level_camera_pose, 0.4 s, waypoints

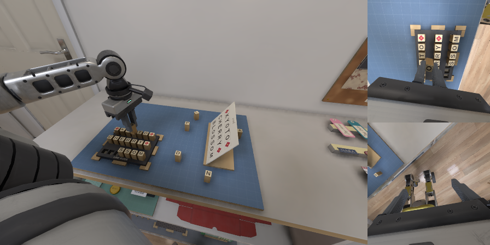R 286 168 11, 0 100 0, 80 0 -60, 110. L -183 331 374, 1 100 1, -42 1 -91, 17. Base. Head 37 40. Camera 432, 0 65 76, 100 0 0
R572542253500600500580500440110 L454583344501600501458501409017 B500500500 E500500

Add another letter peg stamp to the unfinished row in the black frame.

L443584330500600500479500402000
